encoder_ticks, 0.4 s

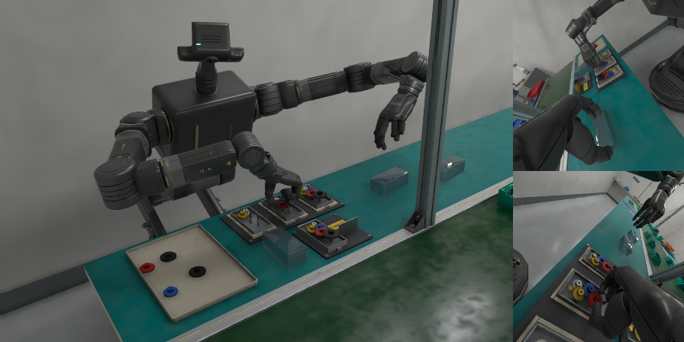R joints 108 31 -83 105 102 -61 -18, 480 16 28, 0 0 -100, 0 100 0, 7, tips 18 31 106, 18 63 108, 6 44 72, -10 40 62, -21 39 56. L joints 127 73 -90 86 128 -91 -62, 502 380 121, 0 0 -100, -17 99 0, 59, tips 15 -10 125, 24 -84 125, 6 -84 125, -10 -40 66, -21 -39 60. Torso joints 90. Base. Camera 1400 -604 661, -78 46 -43, 54 84 -7
3277,2401,1105,3248,3205,1356,1846,7,18,31,106,18,63,108,6,44,72,-10,40,62,-21,39,56,3491,2881,1022,3024,3502,1017,1345,59,15,-10,125,24,-84,125,6,-84,125,-10,-40,66,-21,-39,60,90,0,0,2048

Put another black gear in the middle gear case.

3286,2409,1117,3246,3221,1340,1840,7,18,31,106,17,62,107,6,44,74,-10,40,66,-21,39,58,3491,2881,1022,3024,3502,1017,1345,60,15,-9,125,24,-84,125,6,-84,125,-10,-40,66,-21,-39,60,90,0,0,2048
